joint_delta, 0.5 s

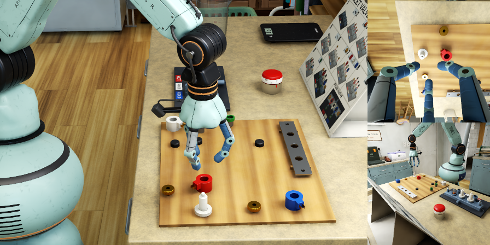R joints 116 31 102 9 50 -92, -225 -457 1001, 1 -1 -100, 86 -50 1, 43, tips 0 -29 146, 25 15 147, -25 15 146. Torso joints 287. Base. Camera -1285 -414 1697, 87 0 -50, -1 -100 -2

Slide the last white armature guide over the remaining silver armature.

R516549498498452484501t500500500i500500500m500500500 B500500500
